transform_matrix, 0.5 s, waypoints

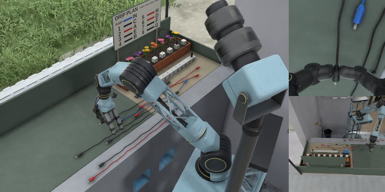R 724 -84 963, 1 12 -99, -98 22 2, 6, tips 0 -17 157, 30 109 170, 0 13 160, -30 106 171. Camera -88 957 2276, 36 -67 -65, -88 -47 0
matrix: -0.216 -0.976 0.006 0.724 -0.969 0.216 0.117 -0.084 -0.115 0.019 -0.993 0.963; gripper: 0.006; thumb: 0.000 -0.017 0.157; index: 0.030 0.109 0.170; middle: 0.000 0.013 0.160; ring: -0.030 0.106 0.171

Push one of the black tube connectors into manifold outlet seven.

matrix: -0.004 -0.995 -0.103 0.676 -0.988 -0.012 0.153 -0.126 -0.153 0.103 -0.983 1.099; gripper: 0.000; thumb: 0.000 0.000 0.147; index: 0.030 0.107 0.171; middle: 0.000 -0.014 0.142; ring: -0.030 0.095 0.176
